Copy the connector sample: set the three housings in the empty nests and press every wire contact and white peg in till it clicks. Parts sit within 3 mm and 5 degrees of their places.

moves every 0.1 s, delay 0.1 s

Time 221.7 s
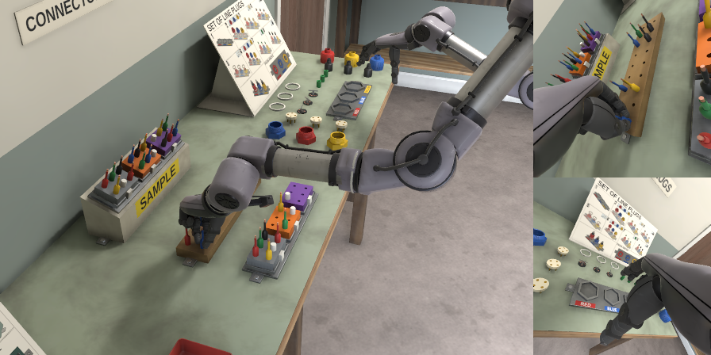C534 R580656629481597513425477562096t515488623i526605624m505606625r484606622l460602603e662634552 L469680470481598491545500411002t515461624i521443625m505443625r489460563l473462557e565614441

L500483500t503474488i499514494l500500498
L500474500t504473488i499514494r500500497l500500498
L502470502500499499500t504472487i499515494m500514493l500499498
L514475511498495497500r500499497l500499498
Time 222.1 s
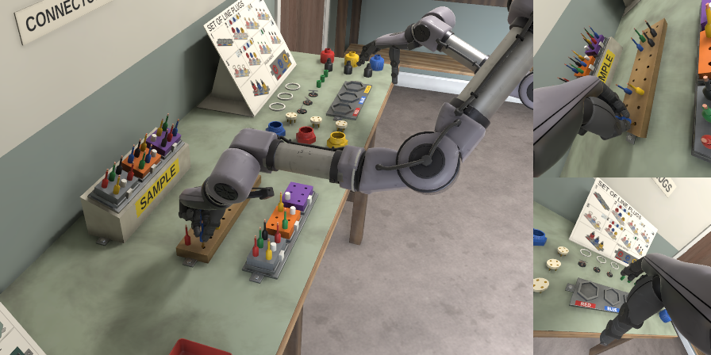C534 R580656629481597513425477562096t515488623i526605624m505606625r484606622l460602603e662634552 L469674470481598491545500411002t515461624i521444625m505444625r489460560l473462555e565613437

L527486522495490494500t504471486m500514492l500499498
L539499529494484494500t505468484i499517492m500516491r500499498l500499498
L543506531494479495500t505467482i498519491m500517490r500499499
L543507528495475498500r500499499l500499499
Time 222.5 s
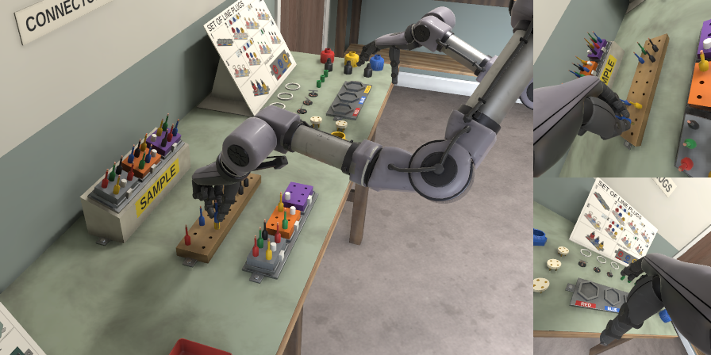C534 R580656629481597513425477562096t515488623i526605624m505606625r484606622l460602603e662634552 L479668477488598483556492417002t515461624i521443625m505443625r488459557l473461552e572617436

L540504525497473500500r500499499
L537500520499472502500t505467483
L535497515500471503500
L533495511501472505500
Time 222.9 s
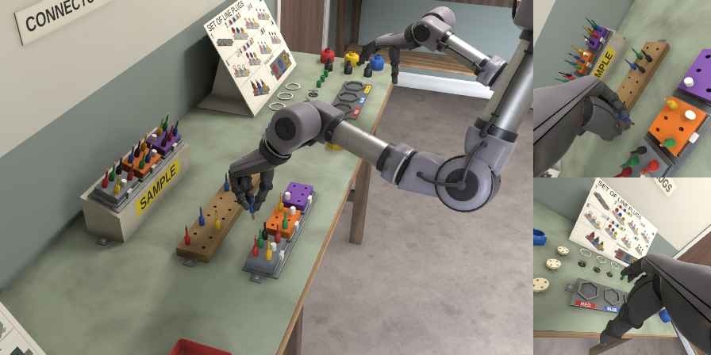C534 R580656629481597513425477562096t515488623i526605624m505606625r484606622l460602603e662634552 L496669487497597477582489444002t515460624i521444625m505443625r488457556l472460551e588629448

L531493508501472506500
L529494505502474506500
L525496503502477505500
L516506501501486503500
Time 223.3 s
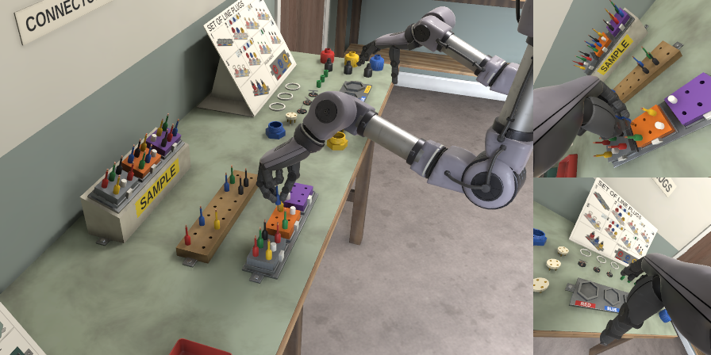C534 R580656629481597513425477562096t515488623i526605624m505606625r484606622l460602603e662634552 L509667491498598479598497479002t515460624i521444625m505443625r488457556l472460551e604634460

L507514501500494501500
L501514500
L500508500
L500503500500500500500
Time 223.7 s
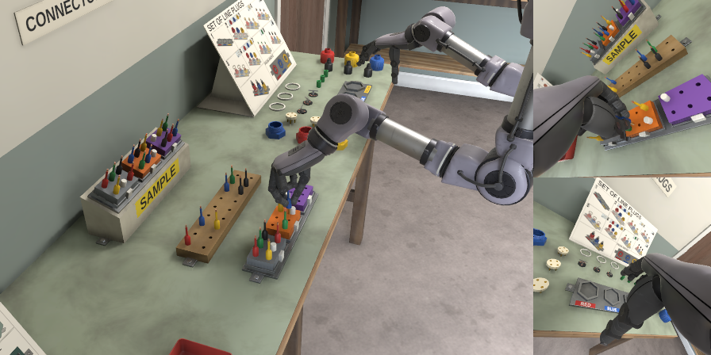C534 R580656629481597513425477562096t515488623i526605624m505606625r484606622l460602603e662634552 L513670491498598479600500492002t515460624i521444625m505443625r488457556l472460551e610635464

hold
hold
hold
L500504500
L499508500
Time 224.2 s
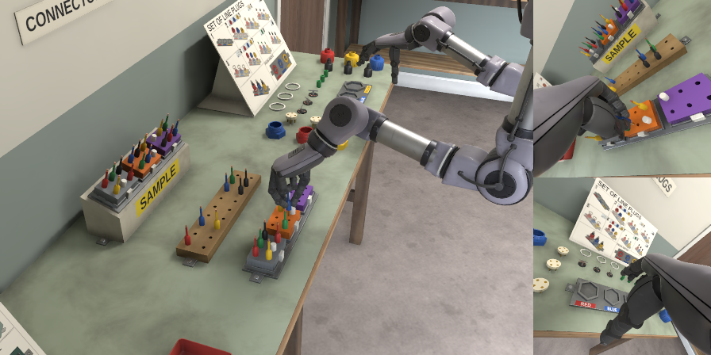C534 R580656629481597513425477562096t515488623i526605624m505606625r484606622l460602603e662634552 L513671491498598479600500492002t515460624i521444625m505443625r488457556l472460551e610635464

L500510500
L500507500
L500506500
L500505500
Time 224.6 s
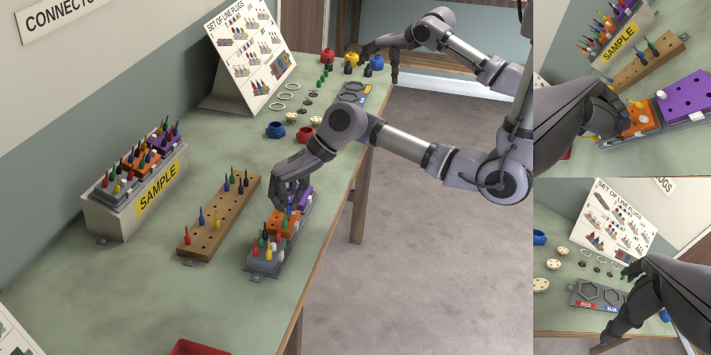C534 R580656629481597513425477562096t515488623i526605624m505606625r484606622l460602603e662634552 L513674491498598479600500492002t515460624i521444625m505443625r488457556l472460551e610635463

L500504500
hold
hold
hold
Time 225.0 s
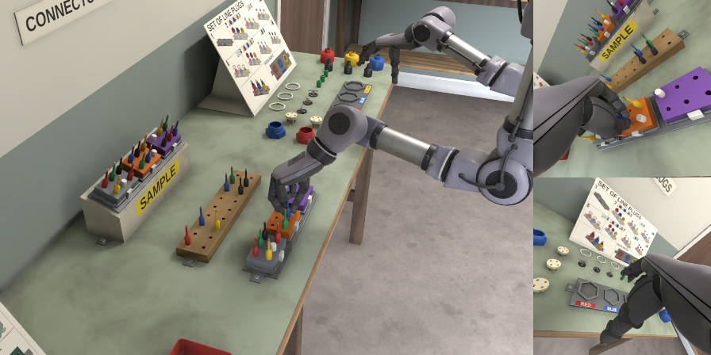C534 R580656629481597513425477562096t515488623i526605624m505606625r484606622l460602603e662634552 L513676491498598479600500492002t515460624i521444625m505443625r488457556l472460551e611635463

L500504500
L501509500
L503513500
L504513499
L506515499
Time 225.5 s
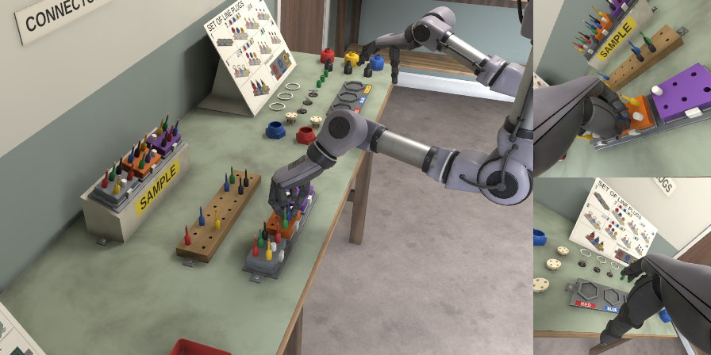C534 R580656629481597513425477562096t515488623i526605624m505606625r484606622l460602603e662634552 L513678491498598479600500492002t515460624i521444625m505444625r488457556l472460551e611635463

L508519499
Lt505466482i499517493
L507517499
L507517499
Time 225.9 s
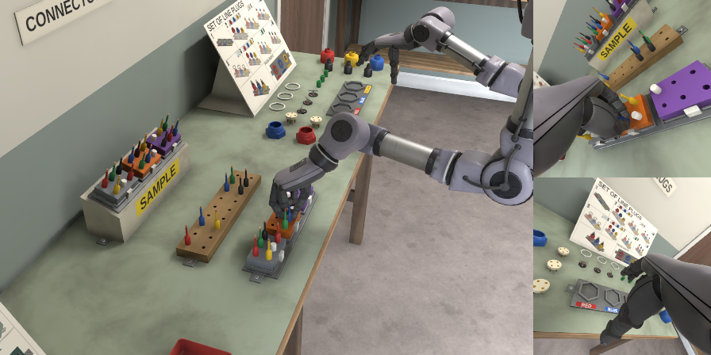C534 R579656629481597513425477562096t515488623i526605624m505606625r484606622l460602603e662633552 L513679491496598479600502492001t514461624i521445624m505444624r488457556l472460551e613635463

hold
L506515499
L502508500
L498500501
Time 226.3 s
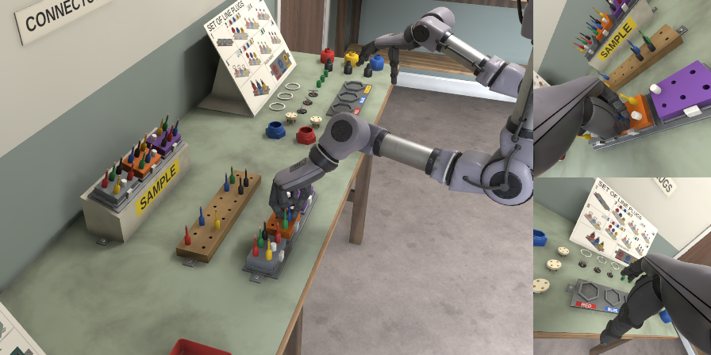C534 R579656629481597513425477562096t515488623i526605624m505606625r484606622l460602603e662633552 L513679491496598479600502492001t514460624i521445625m505443624r488457556l472460551e613635463

L498497501
L498496501500500500500
L498496501
hold
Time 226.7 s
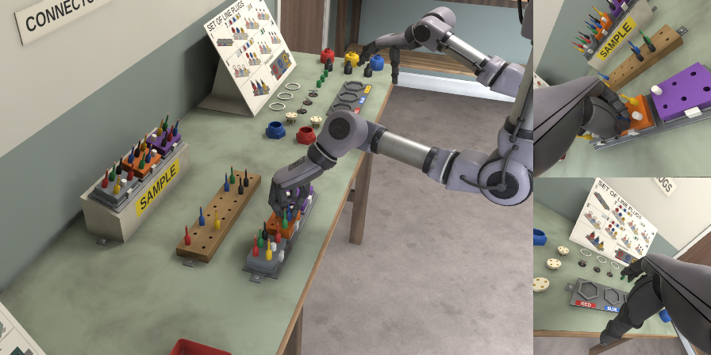C534 R580656629481597513425477562096t515488623i526605624m505606625r484606622l460602603e662634552 L513678491498598479600500492002t514460624i521444625m505443625r488457556l472460551e611635463

hold
hold
L499502500t503482493i499509497m500509496
L499503500t500501500i500501500m500501500
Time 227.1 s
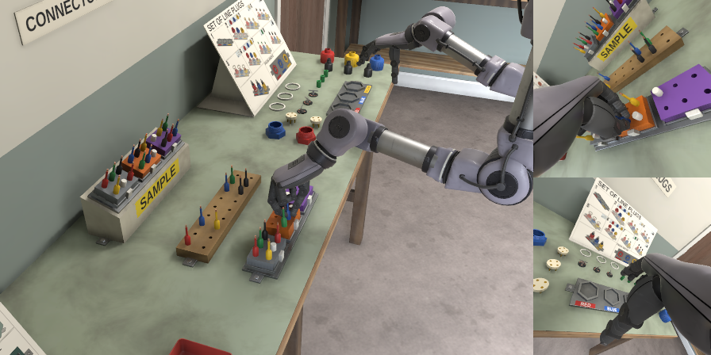C534 R580655629481597513425477562096t515488623i526605624m505606625r484606622l460602603e662634552 L513678492498598479600500492002t514460624i521444625m505443625r488457556l472460551e611635464

L500503500i500499500m500499500
hold
Lt500499500i500498500m500499500
Lt500499499i500498500m500499500
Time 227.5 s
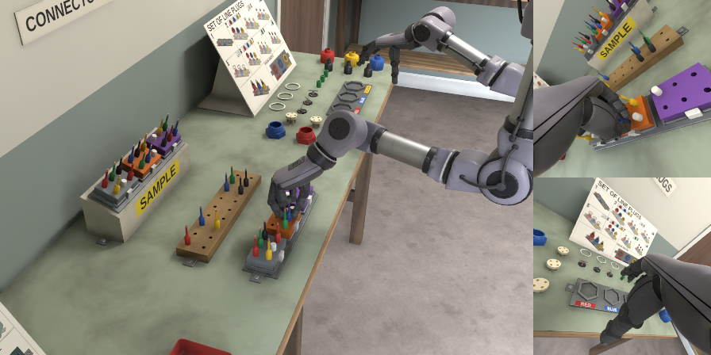C534 R580656629481597513425477562096t515488623i526605624m505606625r484606622l460602603e662634552 L513679492498598479600500492006t514464624i521444625m505442625r488457556l472460551e611635464

L499500500t500503499i501494500m500495500
Lt501505499m500493499r500502505l500501504
Lt502505500m500496500r500501505l501502505
L500499500t501503500m500499500r500500506l501502506
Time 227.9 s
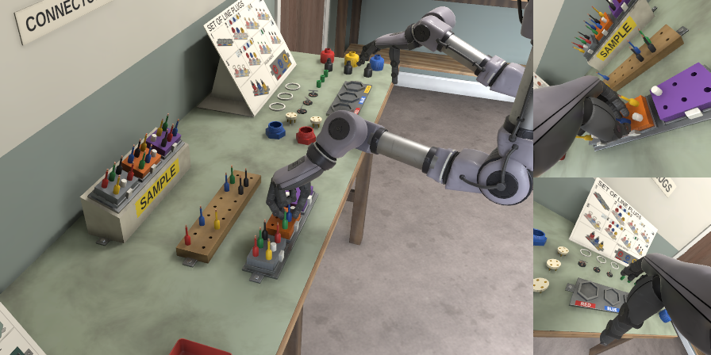C534 R580656629481597513425477562096t515488623i526605624m505606625r484606622l460602603e662634552 L513679492498598479600501492013t514467624i522439625m505437625r488458556l472460552e611635464

L500490500m500502500r500501506l500501504
L500480500m500502500l500500503
L499472500t500499500l500500502
L498470501499502499500r500500502
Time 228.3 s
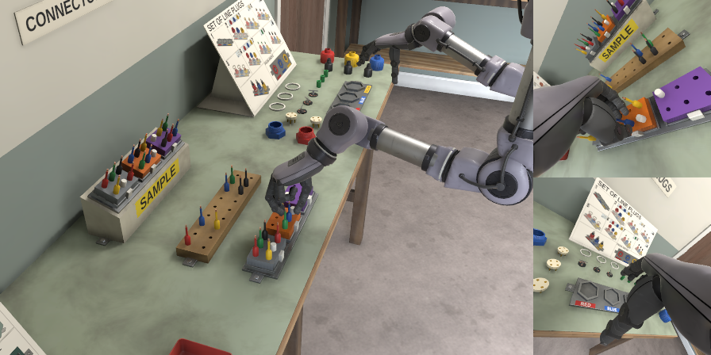C534 R580656629481597513425477562096t515488623i526605624m505606625r484606622l460602603e662634552 L513675492498598479600501492017t515469624i522437625m505437625r489460564l473462558e611635464

L489478504498510496500r500500501
L480491507497519494500t500500501
L472500508497524493500
L471505507498527493500
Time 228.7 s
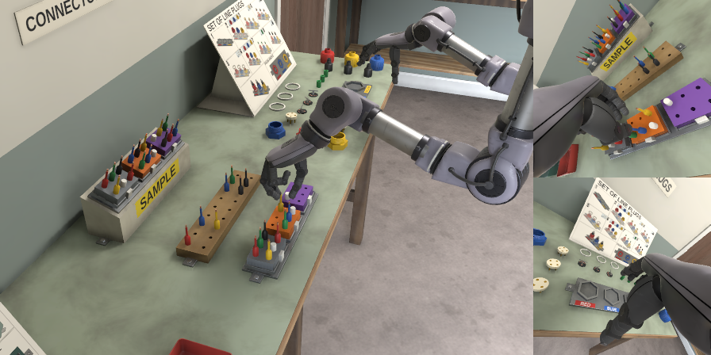C534 R580656629481597513425477562096t515488623i526605624m505606625r484606622l460602603e662634552 L509666493499597477598496479016t515469624i522437625m505438625r489460566l473462559e604634463

L469507505498528494500
L467507503499528495500
L465505501500527496500
L464502498502528497500
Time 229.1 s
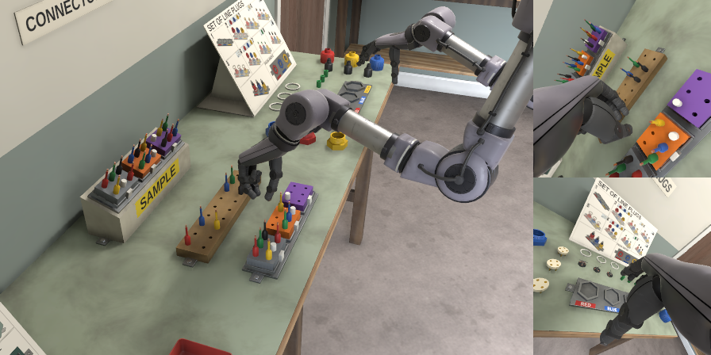C534 R580656629481597513425477562096t515488623i526605624m505606625r484606622l460602603e662634552 L496669495499597474582486444016t515469625i522437625m505438625r489460566l473462559e588631459

L461499494504528500500
L458496491506527502500
L456495488508524504500
L458495486509520506500
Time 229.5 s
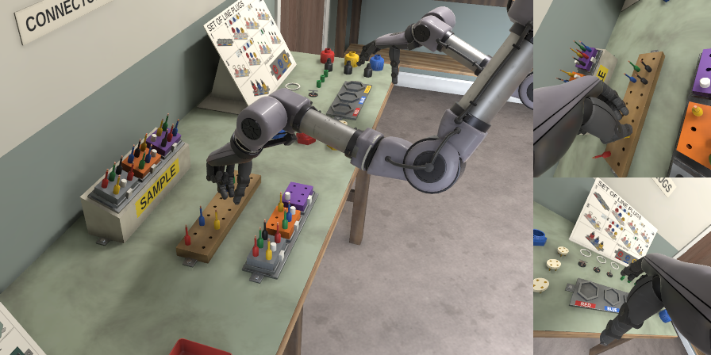C534 R580656629481597513425477562096t515488623i526605624m505606625r484606622l460602603e662634552 L480669493491598480554488417016t515469625i522437625m505438625r489460566l473462559e571623454

L469503488507513506500
L482513492504507505500
L494521497502503502500
L498524499
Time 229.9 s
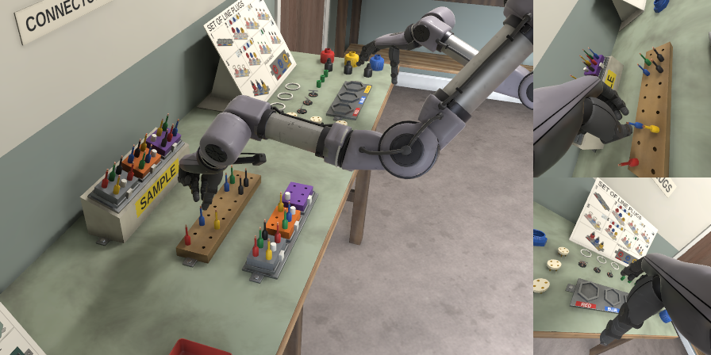C534 R580656629481597513425477562096t515488623i526605624m505606625r484606622l460602603e662634552 L467670489481598492536499407016t515469625i522437625m505438625r489460566l473462559e560615452

L500523500
L500521501
L501513500
hold
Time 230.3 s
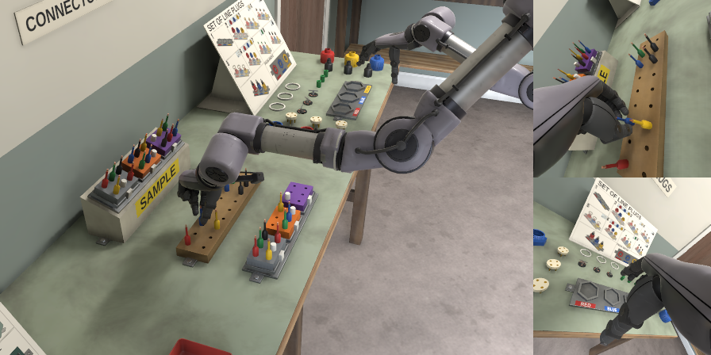C534 R580656629481597513425477562096t515488623i526605624m505606625r484606622l460602603e662634552 L466679489481598493535500406016t515469625i522437625m505438625r489460566l473462559e559615456

hold
L500500500
Lt500497500i500501500m500502500
Lt500494500i500504500m500505500
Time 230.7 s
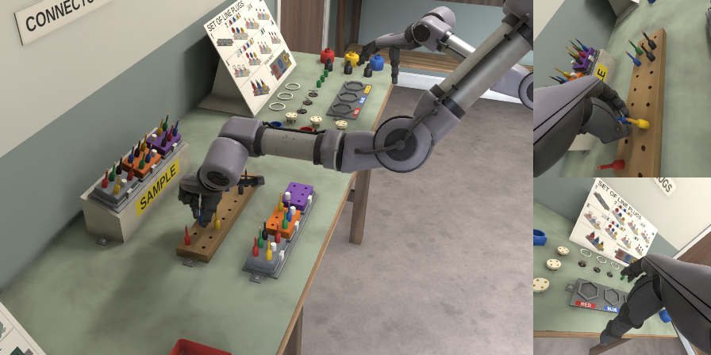C534 R580656629481597513425477562096t515488623i526605624m505606625r484606622l460602603e662634552 L466680489481598493535500406016t515469625i522437625m505438625r489460566l473462559e559615456

hold
Lt500494500i500505500m500505500
Li500505500
Lt500499499i500505500m500500499
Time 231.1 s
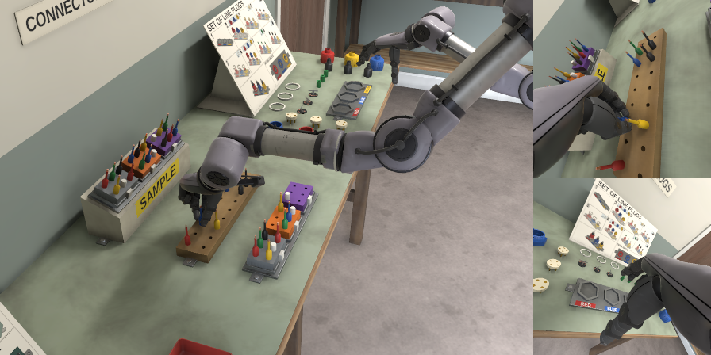C534 R580656629481597513425477562096t515488623i526605624m505606625r484606622l460602603e662634552 L466680489481598493535500406007t515464625i521442625m505442626r489460566l473462559e559615457

Lt501491497i500503499m500504498
Lt502477491i499508496m500510495r500500498l500500498
Lt503471488i499511495m500513494r500500497
Lt503474489i499512495l500500497
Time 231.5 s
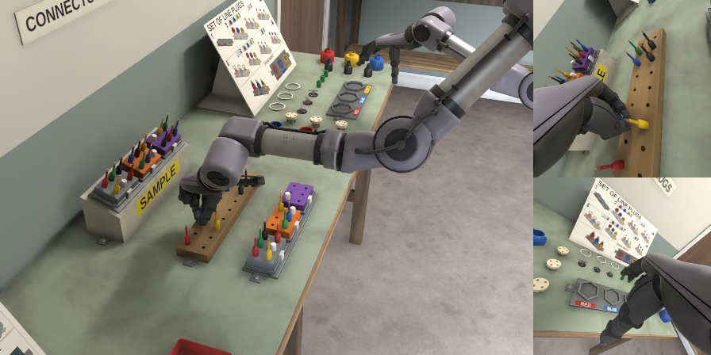C534 R580656629481597513425477562096t515488623i526605624m505606625r484606622l460602603e662634552 L466680489481598493535500406004t515461624i521443625m505443625r489460565l473462558e559615457

L500498500m500513494r500500497
L499492500r500500497l500500498
L500483499l500500498
L503476494500502502500m500514493r500500497l500500498
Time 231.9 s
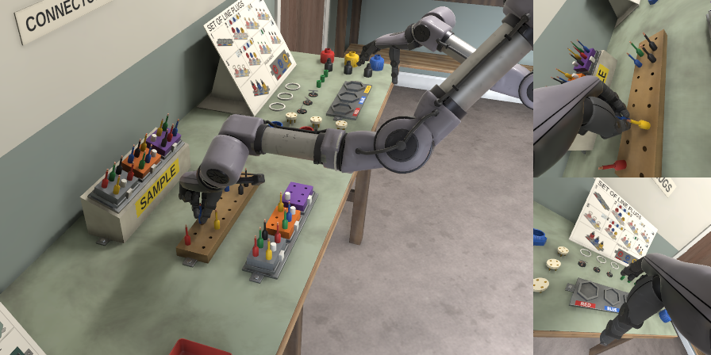C534 R580656629481597513425477562096t515488623i526605624m505606625r484606622l460602603e662634552 L466678489481598493535500406003t515460624i521443625m505442625r489460561l473462556e559615456

L510471489501506503500
L525469485501512503500t503474488i499513495r500499497l500499498
L540469486500517502500t504471486i499514494m500516492l500499498
L553474492499521501500t504468484i499516493m500518491r500499498
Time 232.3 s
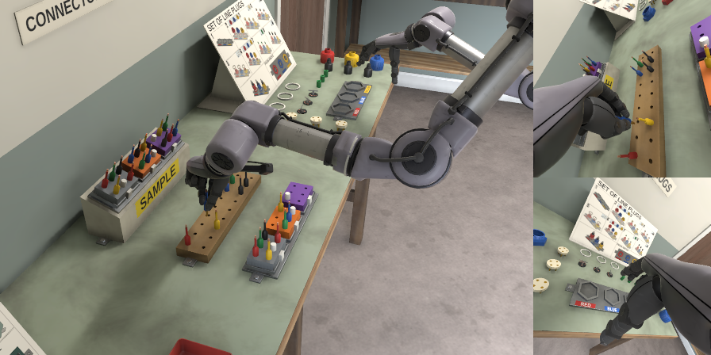C534 R580655629481597513425477562096t515488623i526605624m505606625r484606622l460602603e662634552 L472666485476597496525502403003t515460624i521443625m505442625r488459558l473462553e564615444

L558482499500523499500t505467482i499517492m500519490r500499498l500499498
L559492505500522497500
L556500506499520496500r500499499l500499499
L542512505500515496500
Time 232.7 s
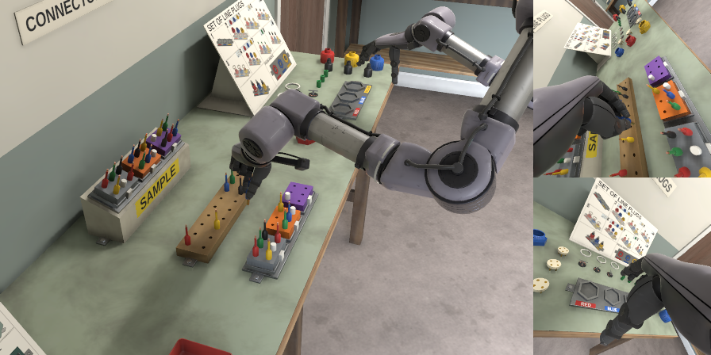C534 R580656629481597513425477562096t515488623i526605624m505606625r484606622l460602603e662634552 L495660485476597501495500400002t515460624i521444625m505443625r488458556l472461551e573610423

L525521503500509497500
L511525502
L504523501t503474488i499513495m500515492r500499500l500499499
L500516500t502477490i499512495m500514493
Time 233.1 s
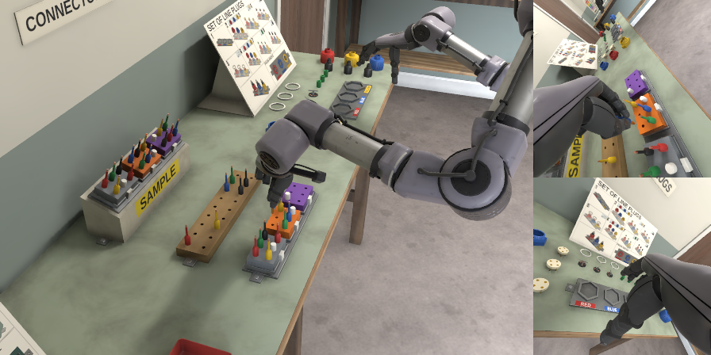C534 R580656629481597513425477562096t515488623i526605624m505606625r484606622l460602603e662634552 L505668486479598503484500401002t515460624i521444625m505443625r488458556l472460551e578612421

L499508499
Li499512495
L500501500
hold
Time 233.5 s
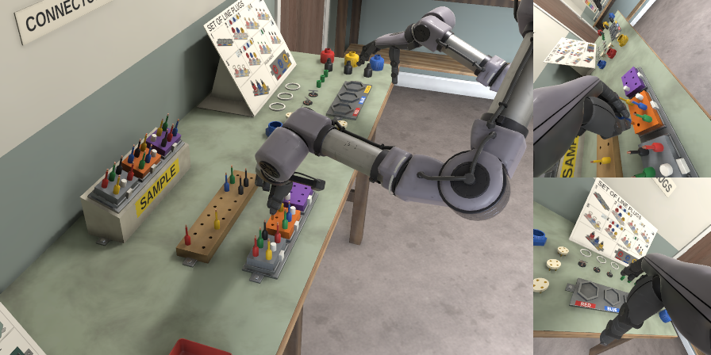C534 R580656629481597513425477562096t515488623i526605624m505606625r484606622l460602603e662634552 L505671486479598503484500401002t515461624i521444625m505443625r488457556l472459550e579614423

hold
L500504499
L500508499
L501509500
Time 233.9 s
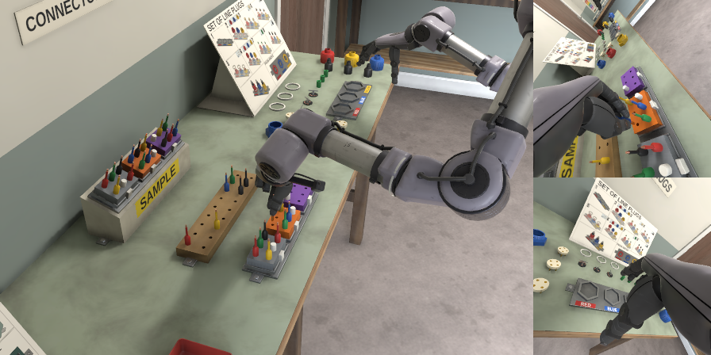C534 R580656629481597513425477562096t515488623i526605624m505606625r484606622l460602603e662634552 L505672486479598503484500401002t515461624i521444625m505443625r488457556l472459550e579614424

L500507500
L500506500
L500505500
L500503500
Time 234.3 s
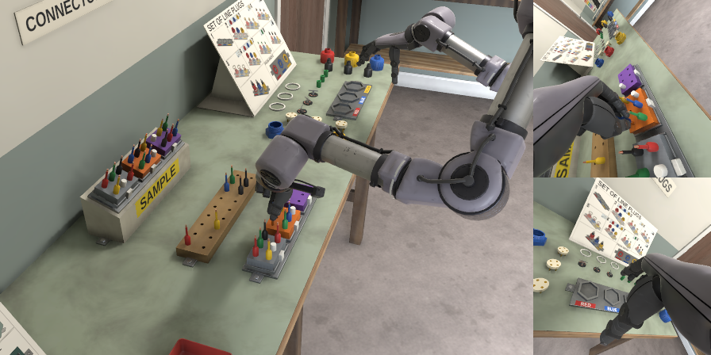C534 R580656629481597513425477562096t515488623i526605624m505606625r484606622l460602603e662634552 L505675486479598503484500401002t515461624i521444625m505443625r488457556l472459550e580616425

L500501500
hold
hold
hold
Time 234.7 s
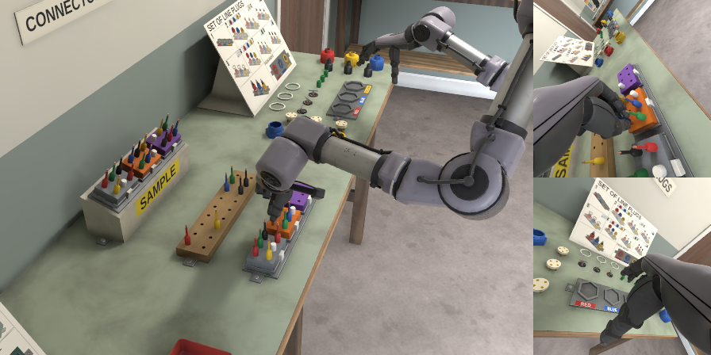C534 R580656629481597513425477562096t515488623i526605624m505606625r484606622l460602603e662634552 L505676486479598503484500401002t515461624i521444625m505443625r488457556l472459550e580616426

L500505500
L501510499
L503513498
L504513497
L505515496t504473488i499512495m500516492l500500501
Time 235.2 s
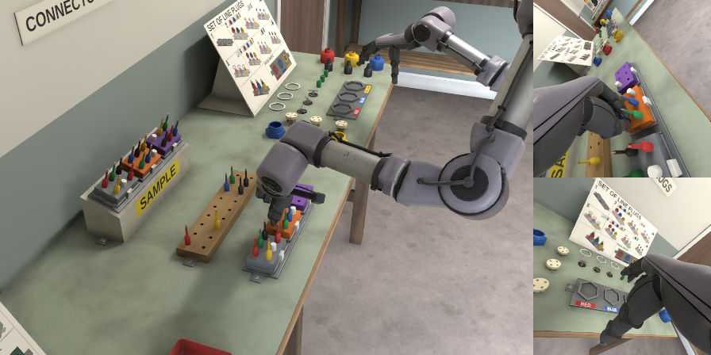C534 R580656629481597513425477562096t515488623i526605624m505606625r484606622l460602603e662634552 L505678486479598504484500401002t515461624i521444625m505443625r488457556l472459550e580617427

L506518495t504470485i499514494m500517490
L507518495t505466481i499515493m500517491
L507517495499500498500
hold
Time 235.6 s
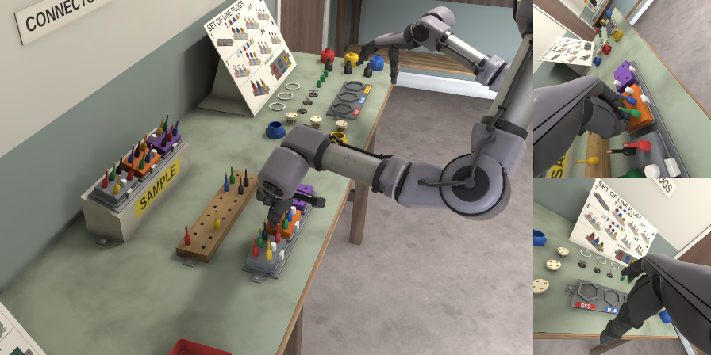C534 R579655629481597513425477562096t515488623i526605624m505606625r484606622l460602603e662633552 L505679485478597505484501401001t514460624i521445624m505443624r488457556l472459551e581617427

hold
L503507500
L500500503
L500497503
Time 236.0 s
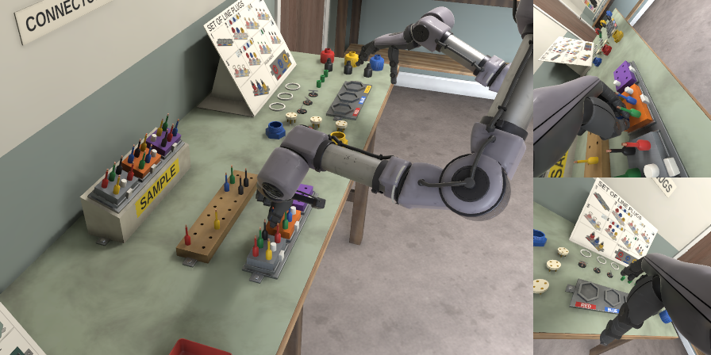C534 R579656629481597513425477562096t515488623i526605624m505606625r484606622l460602603e662634552 L505679485478598505484501401001t514459623i521445624m505442625r488457556l472459551e581617427

L500496503
L500496502
hold
Lt505470485i499513495m500517492
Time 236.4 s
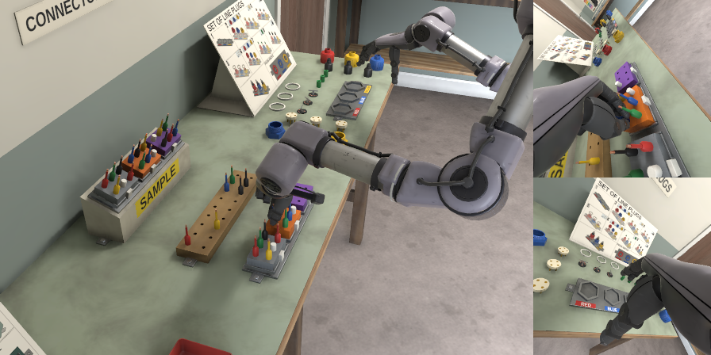C534 R580656629481597513425477562096t515488623i526605624m505606625r484606622l460602603e662634552 L505678486479598504484500401001t514459623i521445624m505442625r488457556l472459551e580617427

Lt504477490i499510497m500514494l500500499
Lt503482493i499507497m500511495
L500502501t501494498i500503499m500504499l500500499
L500503501t500499500i500500499m500499500l500500501
L500503501t500500499l500500501
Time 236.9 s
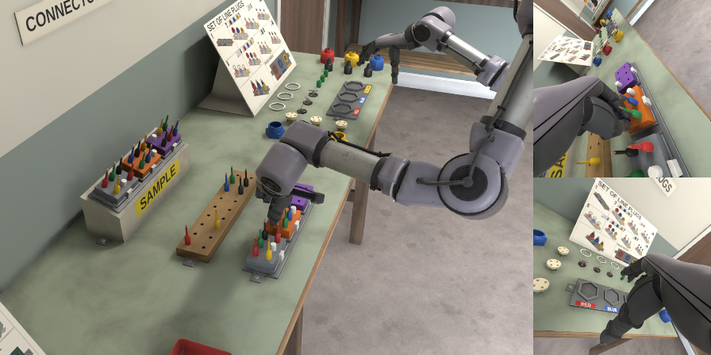C534 R580656629481597513425477562096t515488623i526605624m505606625r484606622l460602603e662634552 L505678486479598503484500401003t515461624i521444625m505442626r488457556l472459550e580617427

Li500499500m500498500
Lt500499499i500498500
Lt500500499i500496500m500497500
Lt500501499i500496500m500496500
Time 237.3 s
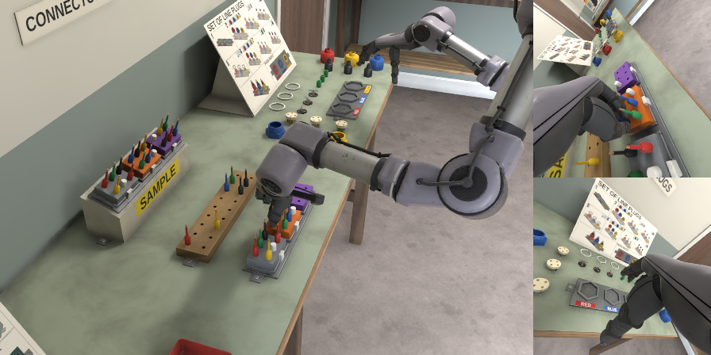C534 R580656629481597513425477562096t515488623i526605624m505606625r484606622l460602603e662634552 L505679486479598504484500401008t514464624i521443624m505440626r488457556l472459551e580617428

Li500498500m500498500
L500498500
L500490500i500502500
L500480500
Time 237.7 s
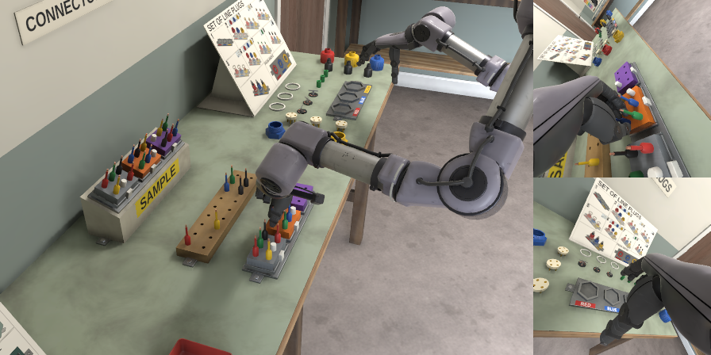C534 R580656629481597513425477562096t515488623i526605624m505606625r484606622l460602603e662634552 L505678486479598504484500401012t514466623i522440624m505437626r488457556l472459551e580617428

L499471500i500501500
L497468503500498500500t500503501i500498501r500502504l500502504
L485474517500490501500i500497501r500501505l500501504
L474483533500482502500t501503501i500497501r500501505l500501504
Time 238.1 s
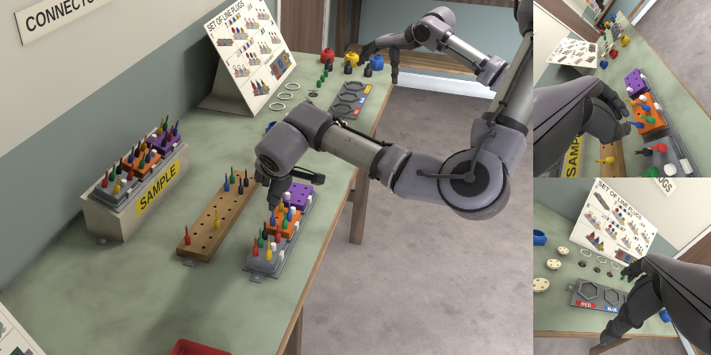C534 R580656629481597513425477562096t515488623i526605624m505606625r484606622l460602603e662634552 L503666488479598502489500401013t514467624i522440625m505437626r488458559l473461554e578613424

L469491549501477502500r500501506l500501504
L472497555500477501500i500499500l500501504
L478500560500478500500i500499500r500501504l500501503
L485500561500481499500r500501502l500501502
